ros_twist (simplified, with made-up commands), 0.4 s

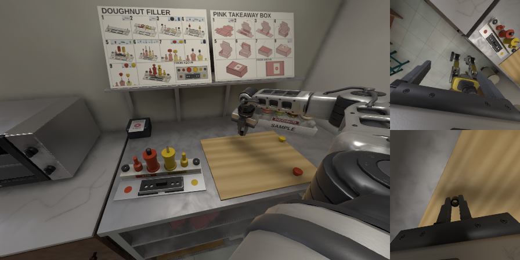R 385 -571 87, 5 -21 -98, -97 -25 0, 18. L 330 200 468, 0 0 -100, 0 -100 0, 110. Base. Head -38 36. Camera 109 -53 488, 64 -49 -59, -61 -79 0

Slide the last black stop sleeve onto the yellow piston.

right_twist: {linear: {x: 0.038, y: 0.225, z: 0.069}, angular: {x: 0.00, y: 0.00, z: 0.00}}
right_gripper: {position: 0.000}
left_twist: {linear: {x: 0.000, y: 0.000, z: 0.000}, angular: {x: 0.00, y: 0.00, z: 0.00}}
left_gripper: {position: 0.110}
cmd_vel: {linear: {x: 0.000, y: 0.000}, angular: {z: 0.000}}
head: {pan: 0.00, tilt: 0.00}
